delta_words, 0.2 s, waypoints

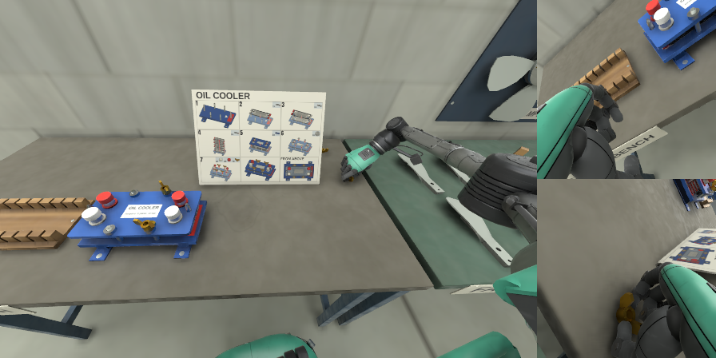R 315 451 490, -9 98 19, -89 1 -46, 6, tips 17 32 106, 18 61 107, 7 44 68, -10 40 60, -21 41 55. L -511 319 29, 0 100 0, 9 0 -100, 27, tips 16 -18 107, 16 -76 108, 7 -43 74, -10 -40 66, -22 -39 60. Base. Head -15 36. Camera 1298, 2 68 73, 100 -3 0

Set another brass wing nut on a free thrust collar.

R down 2 tipaway 0 close 6t501507497i501493497m500500497r500501497l500500498 L right 0 open 1t500500500i500500500m500500499r500500500l500500500 B500500500
